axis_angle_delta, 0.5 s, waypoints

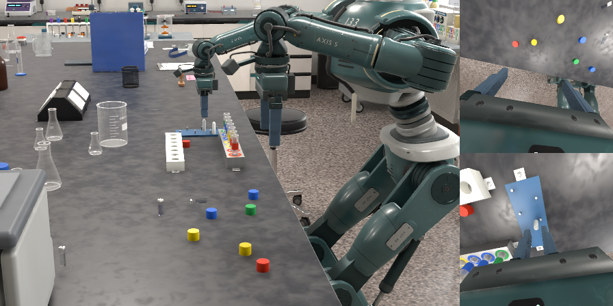R 457 -459 70, -1 0 -100, 0 -100 0, 22. L 387 458 253, 0 -1 -100, -1 -100 1, 110. Base. Camera 600 1770 613, -10 -95 -29, -99 10 0

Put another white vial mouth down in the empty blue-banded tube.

right position: 0.1 0.0 -2.4
left position: 0.0 0.0 0.0
base: 0.0 0.0 0.0
